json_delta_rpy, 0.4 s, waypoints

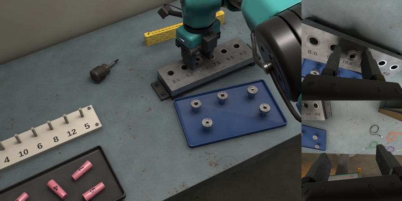R 644 -254 258, 0 0 -100, 0 -100 0, 94. L 766 -17 54, 0 0 -100, 0 -100 0, 44. Camera 261 460 747, 53 -34 -78, -61 -79 -7

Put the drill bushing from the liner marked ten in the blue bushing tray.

{"right": {"position": {"x": 0.0, "y": -0.1, "z": 0.0}}, "left": {"position": {"x": 0.4, "y": -0.6, "z": -3.6}, "grip": 0.05}}
